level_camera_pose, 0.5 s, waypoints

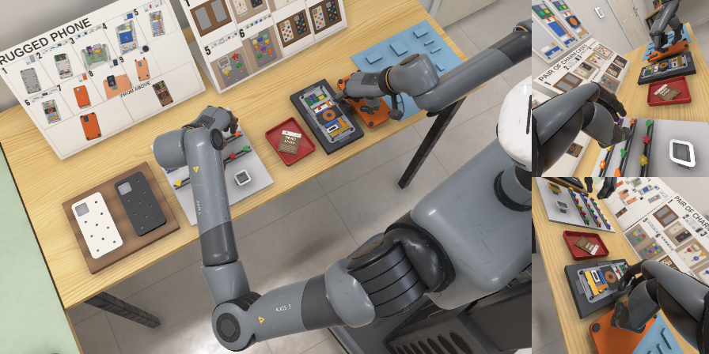R 192 1088 631, 0 100 0, -90 0 44, 10, tips 17 28 107, 26 64 109, 6 44 75, -13 41 66. L -127 1043 533, 12 98 14, -38 17 -91, 21, tips 17 -28 123, 25 -66 125, 6 -65 125, -14 -66 121. Base. Camera 1147, -3 93 38, 100 3 0
R548772408500600500410500544010t500500500i500500500m500500500r500500500 L468761383512598514462517409021t500500500i500500500m500500500r500500500 B500500500

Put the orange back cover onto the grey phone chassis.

R553772414500600500400500490010
